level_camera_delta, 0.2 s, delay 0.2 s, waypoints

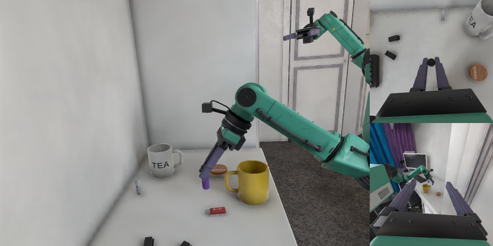R 434 9 1059, -66 7 -75, -74 10 66, 80. L 22 325 619, -56 83 3, 6 0 100, 18. Camera 420, -2 29 96, 100 9 0

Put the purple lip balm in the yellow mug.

R500500500500500500500 L550430500500500502482
